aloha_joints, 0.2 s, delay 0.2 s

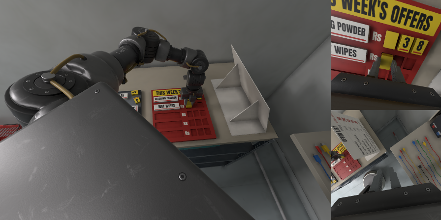R joints -55 147 68 82 -75 26 114, 624 -274 470, 23 19 -96, 47 -88 -6, 20. L joints 71 32 -97 79 -70 -13 5, 537 280 43, 0 1 -100, 76 -65 0, 29. Torso joints 839. Base. Head 44 58. Camera 100 48 721, 38 37 -85, 70 -72 0
[1.236, 0.566, -1.687, 1.381, -1.226, -0.228, 0.083, 0.26, -0.960, 2.560, 1.195, 1.430, -1.305, 0.456, 1.982, 0.18, 0.839, 0.000, 0.000, 0.000, 0.770, 1.007]

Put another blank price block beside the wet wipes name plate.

[1.222, 0.562, -1.691, 1.366, -1.209, -0.233, 0.071, 0.19, -0.960, 2.560, 1.195, 1.430, -1.305, 0.456, 1.982, 0.18, 0.839, 0.000, 0.000, 0.000, 0.767, 1.006]
